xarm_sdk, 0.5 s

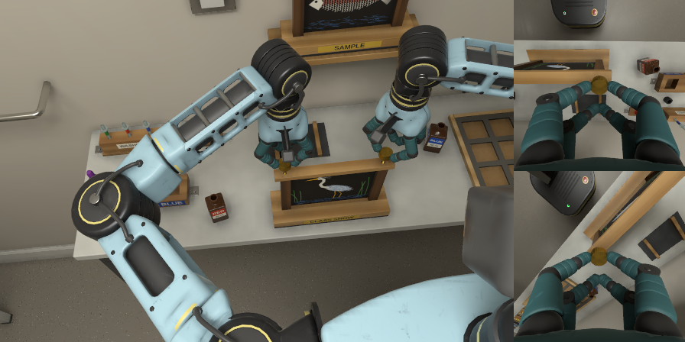R 446 -48 203, 0 0 -100, 73 68 0, 18, tips 19 -17 130, 19 17 131, -19 5 130, -19 -5 130. L 455 152 204, 0 0 -100, 3 100 0, 19, tips 19 17 130, 19 -18 130, -19 -6 130, -19 4 130. Base. Camera 11 199 894, 51 1 -86, -10 -99 -7
right.set_servo_cartesian([446.0, -48.3, 203.0, -180.0, 0.0, 133.2])
right.set_gripper_position(140)
right.move_thumb(18.7, -17.5, 130.2)
right.move_index(18.6, 17.1, 130.9)
right.move_middle(-18.6, 5.2, 130.0)
right.move_ring(-18.6, -5.3, 130.1)
left.set_servo_cartesian([454.8, 152.2, 203.6, 179.9, -0.3, 178.3])
left.set_gripper_position(143)
left.move_thumb(18.5, 17.2, 129.9)
left.move_index(18.6, -17.8, 129.9)
left.move_middle(-18.6, -5.9, 130.3)
left.move_ring(-18.6, 4.5, 130.4)
base.move(0.0, 0.0, 0.0)

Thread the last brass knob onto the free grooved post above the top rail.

right.set_servo_cartesian([446.1, -48.6, 202.9, -180.1, -0.1, 133.1])
right.set_gripper_position(26)
right.move_thumb(18.7, -3.5, 124.6)
right.move_index(18.6, -5.9, 121.1)
right.move_middle(-18.6, -14.2, 118.6)
right.move_ring(-18.6, 14.1, 118.7)
left.set_servo_cartesian([454.4, 153.9, 202.7, 180.0, -0.3, 178.2])
left.set_gripper_position(29)
left.move_thumb(18.6, 4.8, 125.0)
left.move_index(19.6, 3.2, 120.9)
left.move_middle(-18.6, 15.1, 118.0)
left.move_ring(-18.6, -17.0, 117.5)
base.move(-0.1, -0.1, 0.0)
